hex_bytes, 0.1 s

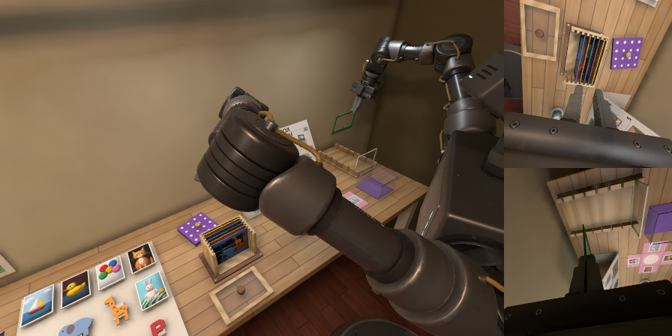R 461 449 1144, -32 95 -5, 53 14 -83, 1. L -90 458 553, -10 98 15, -54 -18 82, 18. Base. Camera 721, -3 55 84, 100 5 0

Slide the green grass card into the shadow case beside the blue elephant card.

72283175C8858077DAFF977B82A7327998067F3D5A800800800
